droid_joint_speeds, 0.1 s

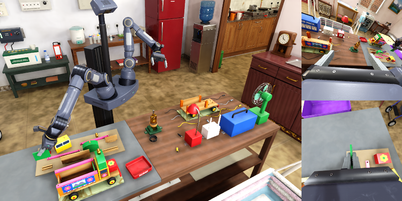R joints 58 39 -25 71 141 -36 86, 120 -822 142, -40 -50 -77, -78 63 0, 5. L joints 29 -10 0 130 60 60 78, 369 191 358, 54 -74 -40, -68 -66 31, 110. Torso joints 546. Base. Camera 1063 -1225 995, -41 74 -53, 88 48 0

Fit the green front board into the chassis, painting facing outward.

[-0.02, -0.01, -0.01, 0.02, -0.01, 0.00, 0.01, 1.00, 0.01, 0.02, -0.01, -0.01, 0.00, 0.01, -0.01, 0.00, 0.001, 0.008, 0.015, 0.00]
